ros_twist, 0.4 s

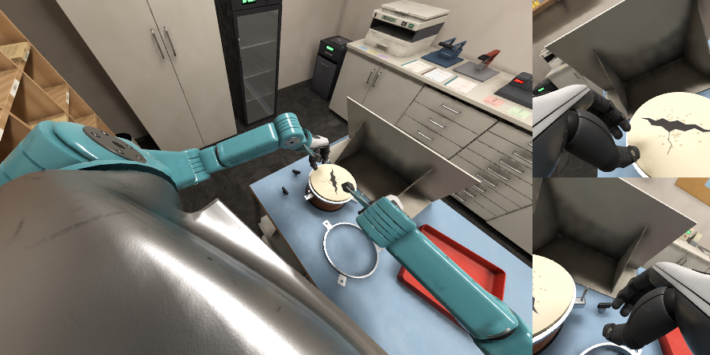R 456 -28 132, 18 20 -96, 88 -47 7, 22, tips 15 28 124, 21 65 125, 4 66 125. L 509 176 134, 6 -26 -96, -100 3 -7, 22, tips 15 -28 124, 22 -66 125, 4 -66 125. Base. Camera 96 49 614, 42 38 -82, 67 -74 0

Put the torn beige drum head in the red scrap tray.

right_twist: {linear: {x: 0.030, y: 0.078, z: -0.028}, angular: {x: -0.03, y: 0.03, z: -0.23}}
right_gripper: {position: 0.023}
right_thumb: {thumb_x: 0.000, thumb_y: 0.000, thumb_z: 0.000}
right_index: {index_x: 0.000, index_y: 0.000, index_z: 0.000}
right_middle: {middle_x: 0.000, middle_y: 0.000, middle_z: 0.000}
left_twist: {linear: {x: 0.078, y: 0.062, z: -0.029}, angular: {x: 0.05, y: 0.01, z: -0.22}}
left_gripper: {position: 0.023}
left_thumb: {thumb_x: 0.000, thumb_y: 0.000, thumb_z: 0.000}
left_index: {index_x: 0.000, index_y: 0.000, index_z: 0.000}
left_middle: {middle_x: 0.000, middle_y: 0.000, middle_z: 0.000}
cmd_vel: {linear: {x: 0.000, y: 0.000}, angular: {z: 0.000}}
